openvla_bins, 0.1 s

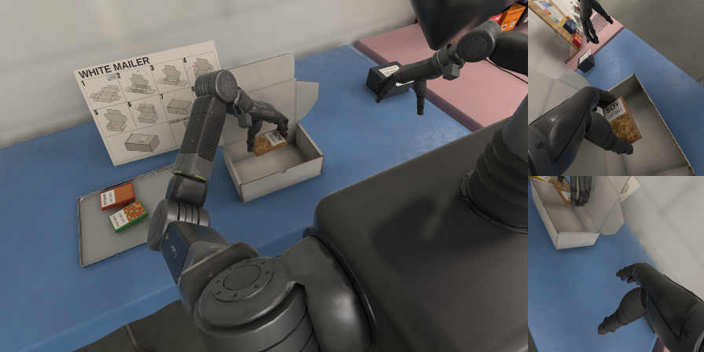R 376 -199 808, 6 63 77, -82 -42 40, 96, tips 15 -10 124, 21 105 125, 4 104 126, -12 105 121, -28 103 103. L 8 -96 794, 6 63 77, -89 39 -25, 90, tips 15 5 125, 21 -100 126, 4 -100 125, -12 -100 121, -28 -96 106. Base. Camera 1454, -6 -63 -77

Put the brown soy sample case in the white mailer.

128 128 128 128 128 128 255 128 128 128 128 128 128 128 128 128 128 128 128 128 128 128 128 128 129 128 129 129 200 128 128 128 128 128 128 128 128 128 128 128 128 128 128 128 128 128 128
